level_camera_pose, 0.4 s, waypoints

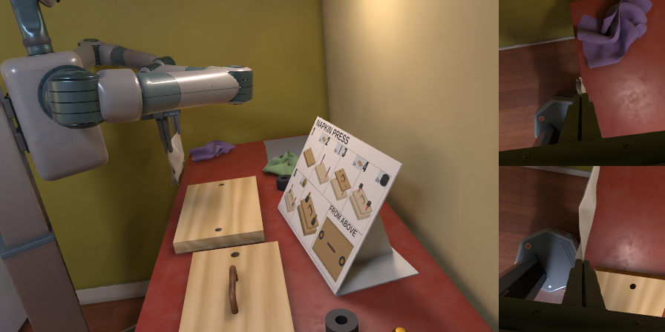R -343 403 1298, 0 100 -1, 100 0 4, 2. L -351 403 1527, 0 100 0, 100 0 4, 2. Base. Camera 565, -5 36 93, 99 14 0
R414601574500600499600500504002 L412601632500600500600500504002 B500500500

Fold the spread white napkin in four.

R416602575499600500600501504000 L413602632499600500600501504000
